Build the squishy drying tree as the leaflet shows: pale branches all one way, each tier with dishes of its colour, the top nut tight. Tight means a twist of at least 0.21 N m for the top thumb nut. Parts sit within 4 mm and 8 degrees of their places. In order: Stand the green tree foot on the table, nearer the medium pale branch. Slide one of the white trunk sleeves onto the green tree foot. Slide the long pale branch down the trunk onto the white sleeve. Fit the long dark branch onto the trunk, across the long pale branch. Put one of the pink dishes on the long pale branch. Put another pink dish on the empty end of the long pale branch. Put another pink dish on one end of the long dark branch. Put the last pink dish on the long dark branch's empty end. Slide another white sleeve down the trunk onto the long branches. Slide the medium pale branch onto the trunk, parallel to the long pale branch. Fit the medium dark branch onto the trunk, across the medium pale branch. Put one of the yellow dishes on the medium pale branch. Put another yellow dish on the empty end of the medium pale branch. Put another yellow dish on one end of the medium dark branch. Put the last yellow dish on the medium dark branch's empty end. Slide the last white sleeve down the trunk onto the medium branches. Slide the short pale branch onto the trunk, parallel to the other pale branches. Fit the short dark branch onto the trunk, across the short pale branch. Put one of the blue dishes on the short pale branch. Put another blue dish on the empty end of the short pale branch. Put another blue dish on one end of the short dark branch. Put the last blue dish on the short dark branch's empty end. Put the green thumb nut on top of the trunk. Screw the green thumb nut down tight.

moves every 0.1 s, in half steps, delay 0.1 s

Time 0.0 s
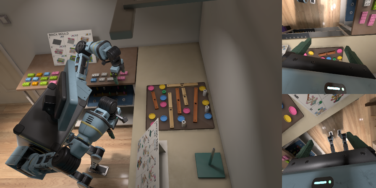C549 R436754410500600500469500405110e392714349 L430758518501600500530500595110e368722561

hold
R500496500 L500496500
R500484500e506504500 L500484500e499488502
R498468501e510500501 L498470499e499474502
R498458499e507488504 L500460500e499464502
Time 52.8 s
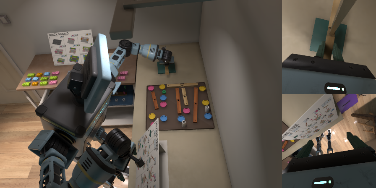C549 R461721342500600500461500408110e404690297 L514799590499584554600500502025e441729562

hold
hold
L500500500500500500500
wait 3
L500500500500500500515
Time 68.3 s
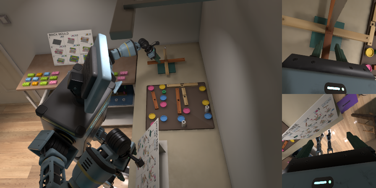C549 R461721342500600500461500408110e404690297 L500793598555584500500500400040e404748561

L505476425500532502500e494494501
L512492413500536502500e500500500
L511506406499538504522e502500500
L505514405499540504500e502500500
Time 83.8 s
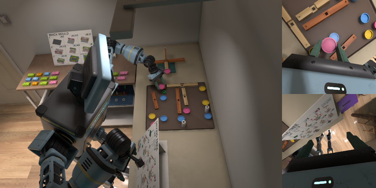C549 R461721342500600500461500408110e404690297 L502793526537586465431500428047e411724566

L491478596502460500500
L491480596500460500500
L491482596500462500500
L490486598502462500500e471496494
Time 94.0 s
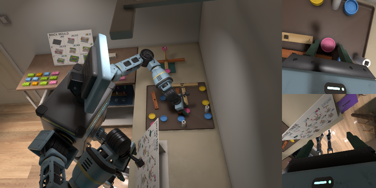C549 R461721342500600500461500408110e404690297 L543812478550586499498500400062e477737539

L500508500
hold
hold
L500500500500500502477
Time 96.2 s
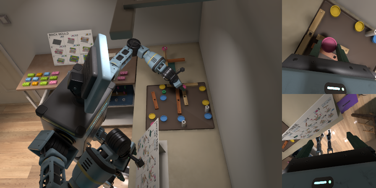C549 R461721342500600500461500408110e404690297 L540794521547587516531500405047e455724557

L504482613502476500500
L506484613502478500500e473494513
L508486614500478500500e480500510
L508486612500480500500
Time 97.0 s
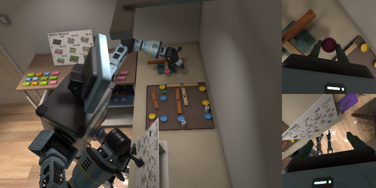C549 R461721342500600500461500408110e404690297 L543787571539587530560500420047e447721561

L506500579502488498500
L504502560502490498500
L501502543500494500500
L501502525500496500500
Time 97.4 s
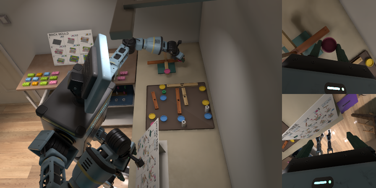C549 R461721342500600500461500408110e404690297 L544788588537587534568500427047e449722560

L500502510
hold
hold
hold
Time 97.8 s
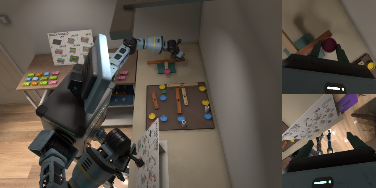C549 R461721342500600500461500408110e404690297 L544788591536587535569500428047e450723559

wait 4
L508498510
L516498522
L526500532
L531504539
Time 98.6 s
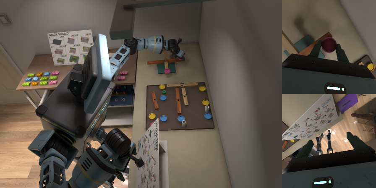C549 R461721342500600500461500408110e404690297 L546788594536587534569500428047e453723558

L525510529
L513514517
L504514509
L500514502
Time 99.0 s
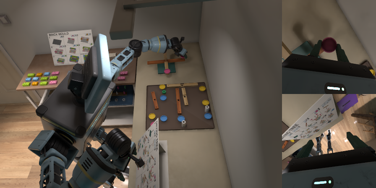C549 R461721342500600500461500408110e404690297 L551790600536587534569500428047e460727554

L500514500
L500514500
L500514500
L500514500
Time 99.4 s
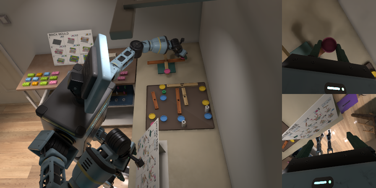C549 R461721342500600500461500408110e404690297 L551793600536587535569500428047e461728553

L500514500
L500512500
hold
hold
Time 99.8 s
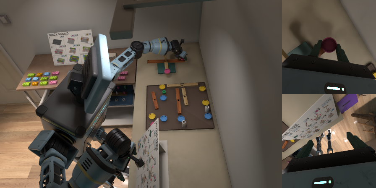C549 R461721342500600500461500408110e404690297 L551796600536587535569500428047e462729553

L500502500
hold
L500500500
L500494500
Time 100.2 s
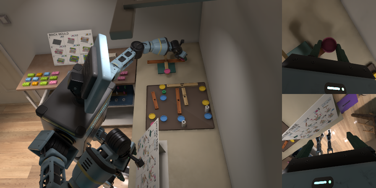C549 R461721342500600500461500408110e404690297 L551796600536587535569500428047e462729553

L500488500500500500515
hold
hold
hold
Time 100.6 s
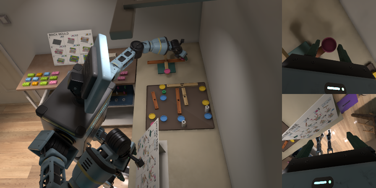C549 R461721342500600500461500408110e404690297 L551795600536587535569500428062e461728553

hold
hold
L495486495
L489472485500502500500
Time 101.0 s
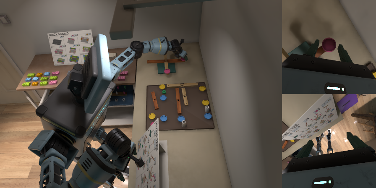C549 R461721342500600500461500408110e404690297 L551795600536587535569500428062e461728553

L483454472500508500500
L482444456500516500500
L488446440500526500500
L494460429498534502500
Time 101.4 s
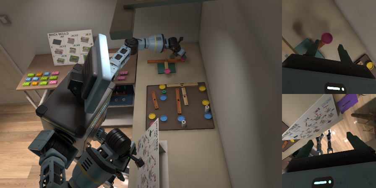C549 R461721342500600500461500408110e404690297 L547784593539586532563500422062e453723558

L499472426498538502500e469492514
L500480429498540502500e473498511
L498484428498540500500e478498508
L498488428498538500500
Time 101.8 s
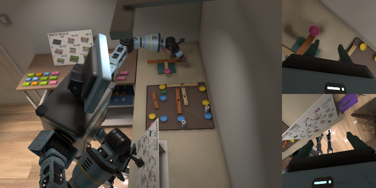C549 R461721342500600500461500408110e404690297 L547777577546587519538500408062e446721561

L496494428500538502500
L496494428500540500500
L494498427498540500500
L492500427498538502500
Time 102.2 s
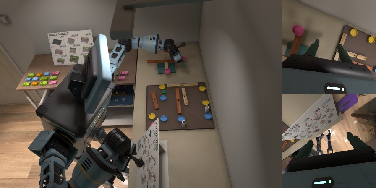C549 R461721342500600500461500408110e404690297 L546776561550586505510501400062e442720562

L492502427498538502500
L490504427498538500500
L488506426498538500500
L486508426500540500500e502508500
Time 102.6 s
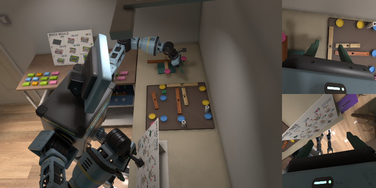C549 R461721342500600500461500408110e404690297 L544776545549586491481500402062e441719562

L483510423500540500500
L483510423498538500500
L479514424498538502500
L477516424498538502500
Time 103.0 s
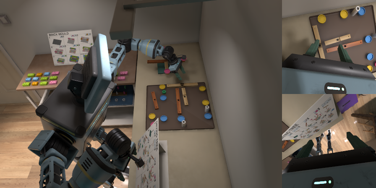C549 R461721342500600500461500408110e404690297 L540779529545586477453500412062e442720562

L475518421500538502500
L475518421500540500500
L471518423498540500500
L468520424498538502500
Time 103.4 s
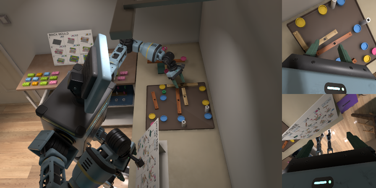C549 R461721342500600500461500408110e404690297 L535782512536586465429501429062e445721561

L465522421500538502500
L463524421500538500500
L459524422498538500500
L457526422498540502500
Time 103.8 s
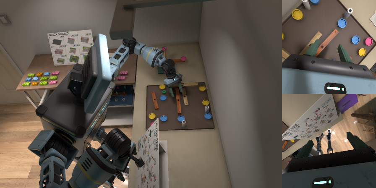C549 R461721342500600500461500408110e404690297 L527787495524587456412500452062e450722559

L452526423500540500500
L450526425500538500500
L446524426500538500500
L441526427500538502500
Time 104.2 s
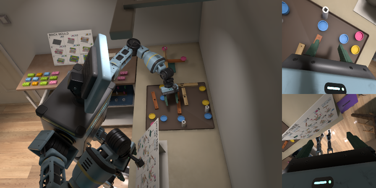C549 R461721342500600500461500408110e404690297 L517793478510586451402500480062e456725556

L439524430500538502500
L436522434498538500500e535510477
L431518437498538500500
L430512443500538500500
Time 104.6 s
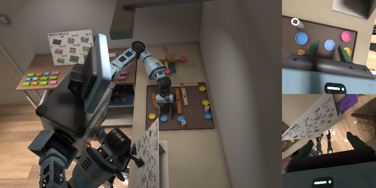C549 R461721342500600500461500408110e404690297 L503798462496586450400500509062e463728552

L432508454500536502500
L440502463500530500500
L452498476500524500500
L462496484500518500500
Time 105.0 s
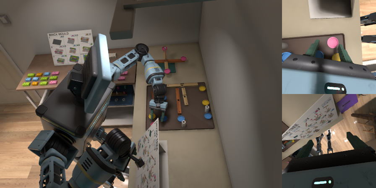C549 R461721342500600500461500408110e404690297 L489800453484587453406500533062e469731547

L475496491500512500500
L487498495500506502500
hold
L500500500500502500500
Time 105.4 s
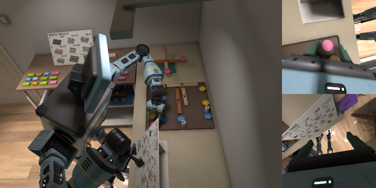C549 R461721342500600500461500408110e404690297 L484799451480586454408500540062e471731546

hold
hold
hold
L500514500
L500530502
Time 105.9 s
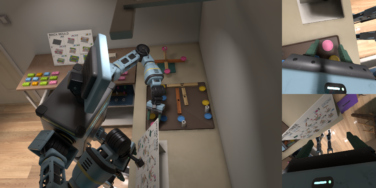C549 R461721342500600500461500408110e404690297 L484799451480587454409500541062e471731546

L497546504
L500556502
L498550500
L500536500
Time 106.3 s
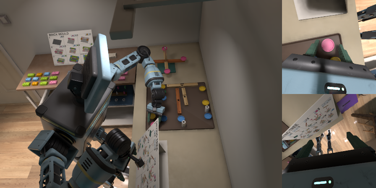C549 R461721342500600500461500408110e404690297 L484809451479587454409500541062e472734545

L500520502
L500508502
hold
L500500500500500500477
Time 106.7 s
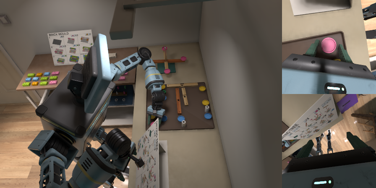C549 R461721342500600500461500408110e404690297 L484814452479587454409500541062e472736544

hold
hold
hold
hold
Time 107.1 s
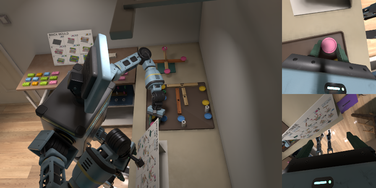C549 R461721342500600500461500408110e404690297 L484814452479587454409500541047e472736544

hold
L500486498
L500474500
L500468510
L499468524500498500500
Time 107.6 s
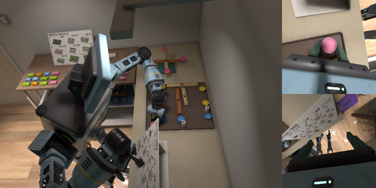C549 R461721342500600500461500408110e404690297 L484811451480587454409500541047e472735544

L499472553500496500500
L498478579500496502500
L497482597500492502500
L497482606500490500500
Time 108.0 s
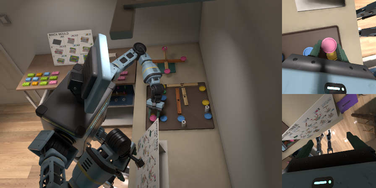C549 R461721342500600500461500408110e404690297 L484805462481587454408500539047e463730552

L496482609500488500500
L496482609500486502500e405462538
L496482609500482502500e405474528
L497482607500482500500
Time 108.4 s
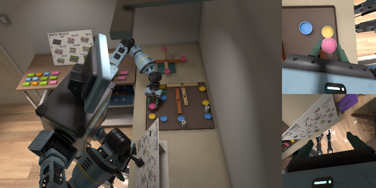C549 R461721342500600500461500408110e404690297 L483801486485586452405500530047e443720562

L497482607500480500500
L499480608500478500500
L499480608500476502500e430482504
L497478607500476502500e434490501
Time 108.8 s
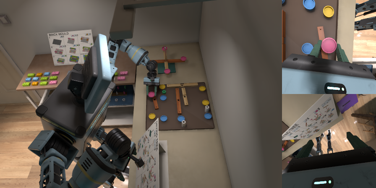C549 R461721342500600500461500408110e404690297 L483797510493586450401500515047e424714565

L497478607500474500500e439490498
L497478607502472500500e448490496
L497476607502470500500e454492495
L495476607500468500500e458498496
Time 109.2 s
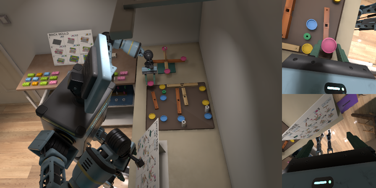C549 R461721342500600500461500408110e404690297 L482792534503586449400500495047e411712565

L492478609500468500500
L490478608500466500500
L490478608502466500500
L488480610502466500500
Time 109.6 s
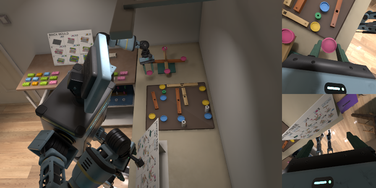C549 R461721342500600500461500408110e404690297 L480786558515586451404500471047e403712564

L484484611502464500500
L478490610502464500500e496512501
L475496603502468500500
L474502597502472502500
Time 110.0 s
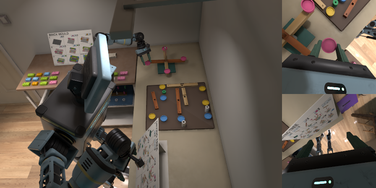C549 R461721342500600500461500408110e404690297 L476783582527586457415500447047e401712564

L474508580502478502500
L477512565502484500500
L481510545502490500500
L486508530
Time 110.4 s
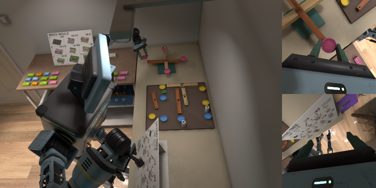C549 R461721342500600500461500408110e404690297 L471784600534586462426500433047e404716564

L493506515500498500500
hold
L500500500
hold
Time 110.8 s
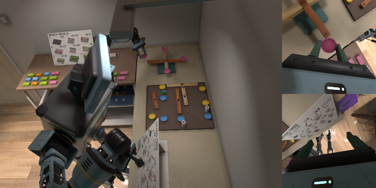C549 R461721342500600500461500408110e404690297 L469785604535586463427500431047e405717565

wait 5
L509500494
L523500488
L536500483
L541500480
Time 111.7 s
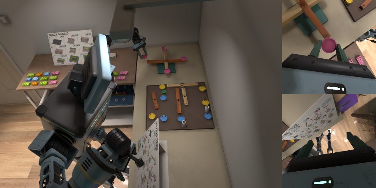C549 R461721342500600500461500408110e404690297 L471785603534586463427500431047e406717565

L534504482
L521508488
L509512494
L502514498
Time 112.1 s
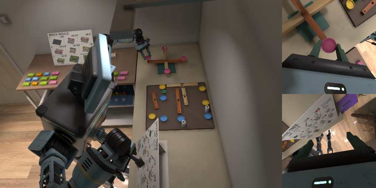C549 R461721342500600500461500408110e404690297 L478786599534586463427500431047e409717565

L500514500
L500514500
L500514500
L500512502
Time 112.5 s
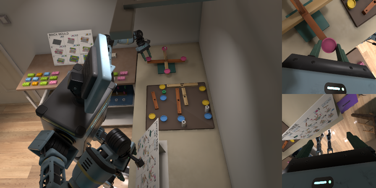C549 R461721342500600500461500408110e404690297 L478789599534586463427500431047e409718565

L500514502502500500500
L500514500
L500514498
L500512500
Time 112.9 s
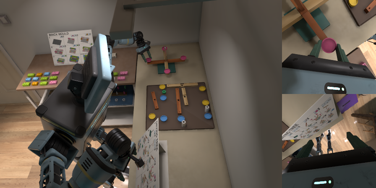C549 R461721342500600500461500408110e404690297 L478792599534587464427500431047e410719565

L500512500
L500512500
L500508500
hold
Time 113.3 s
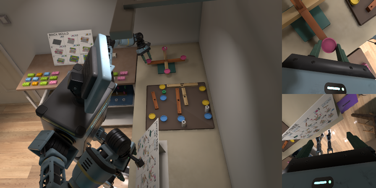C549 R461721342500600500461500408110e404690297 L479795599534587464427500431047e411720566

hold
L500494500
L500490500500500500515
hold
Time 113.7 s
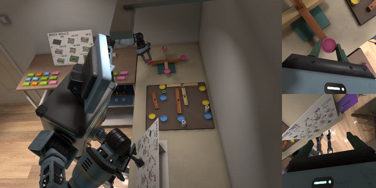C549 R461721342500600500461500408110e404690297 L479794599534587464427500431047e411720566

L498498500
hold
hold
hold
